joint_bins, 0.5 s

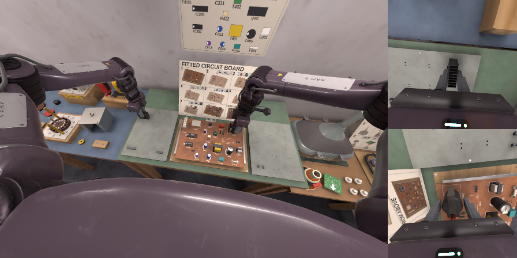R joints 96 30 -114 89 -68 6 59, 512 -152 73, -1 0 -100, -100 0 1, 55. L joints 96 48 -124 74 -62 12 28, 541 375 42, 0 0 -100, 100 1 0, 21. Torso joints 753. Base. Camera 125 12 636, 51 8 -86, 15 -99 0

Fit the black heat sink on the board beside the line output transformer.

139 134 134 137 117 134 129 128 139 131 135 147 115 123 139 25 128 128 128 128
